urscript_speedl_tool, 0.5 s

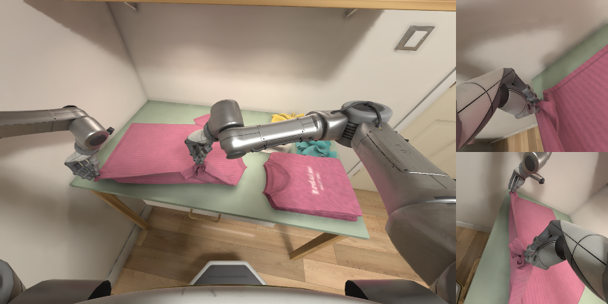R -102 460 360, 0 100 -9, -85 5 52, 0, tips 18 45 134, 26 55 136, 5 53 135, -11 51 132. L -556 556 367, 1 98 -18, 100 -1 0, 0, tips 17 -41 135, 26 -54 136, 9 -55 136, -11 -51 132. Base. Head 0 49. Camera 1385, 0 75 66, 100 0 0

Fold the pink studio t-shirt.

speedl(in_tool([-0.099, 0.063, 0.007, 0.06, 0.09, -0.01]), a=5) # right
rq_move(255) # right
set_thumb([0.000, 0.000, 0.000]) # right
set_index([0.000, 0.000, 0.000]) # right
set_middle([0.000, 0.000, 0.000]) # right
set_ring([0.000, 0.000, 0.000]) # right
speedl(in_tool([0.060, -0.002, -0.012, 0.00, -0.27, -0.01]), a=5) # left
rq_move(255) # left
set_thumb([0.000, 0.000, 0.000]) # left
set_index([0.000, 0.000, 0.000]) # left
set_middle([0.000, 0.000, 0.000]) # left
set_ring([0.000, 0.000, 0.000]) # left
set_base([0.000, 0.000, 0.000])
set_head([0.00, 0.00])
